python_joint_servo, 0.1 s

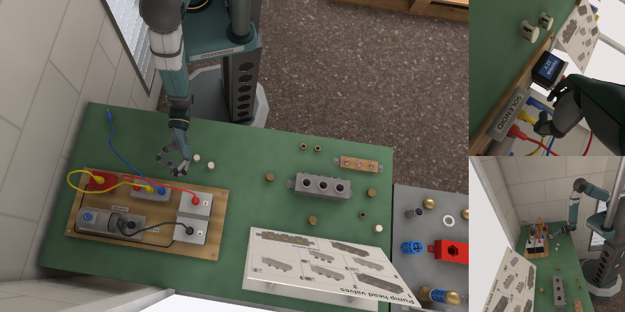R joints -71 52 127 -78 -80, 267 522 92, 80 54 -26, -55 84 3, 15, tips 17 26 106, 17 68 107, 6 43 73. Torso joints 700. Base. Camera 127 849 1174, -7 -29 -96, -97 23 1
arm.servo_j([-1.247, 0.911, 2.210, -1.363, -1.391])
arm.gripper.move(0.015)
arm.move_thumb(0.017, 0.026, 0.106)
arm.move_index(0.017, 0.068, 0.107)
arm.move_middle(0.006, 0.043, 0.073)
torso.move(0.700)
base.move(0.000, 0.000, 0.000)

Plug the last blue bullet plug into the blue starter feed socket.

arm.servo_j([-1.246, 0.913, 2.211, -1.366, -1.399])
